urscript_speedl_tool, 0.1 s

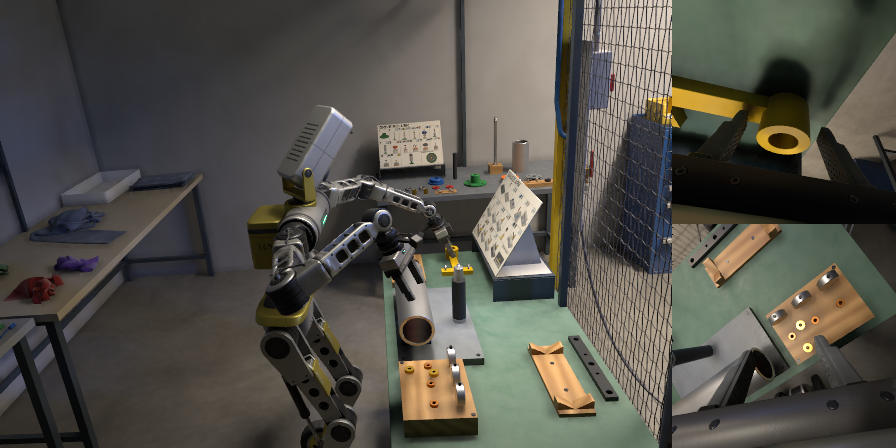R 140 676 1282, 40 91 -5, -43 14 -89, 68. L 393 961 2122, 41 91 -2, 5 0 100, 80. Base. Camera 1775, -3 35 94, 100 10 0

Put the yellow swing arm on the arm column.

speedl(in_tool([0.000, 0.000, 0.000, 0.00, 0.00, 0.00]), a=5) # right
rq_move(97) # right
speedl(in_tool([0.003, 0.002, 0.002, 0.00, 0.00, 0.00]), a=5) # left
rq_move(160) # left
set_base([0.000, 0.000, 0.00])
